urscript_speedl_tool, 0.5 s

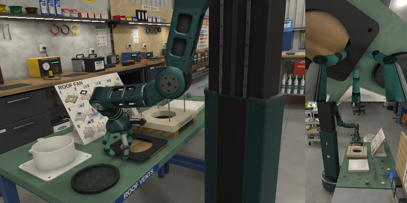R -143 407 800, 1 100 -1, -56 0 -83, 56, tips 0 -37 152, 31 18 153, -31 18 153. Base. Camera 1233, -2 26 97, 100 6 0

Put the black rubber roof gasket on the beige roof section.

speedl(in_tool([0.000, 0.005, 0.024, 0.00, 0.00, 0.00]), a=5)
rq_move(159)
set_thumb([0.000, 0.000, 0.000])
set_index([0.000, 0.000, 0.000])
set_middle([0.000, 0.000, 0.000])
set_base([0.000, 0.000, 0.000])
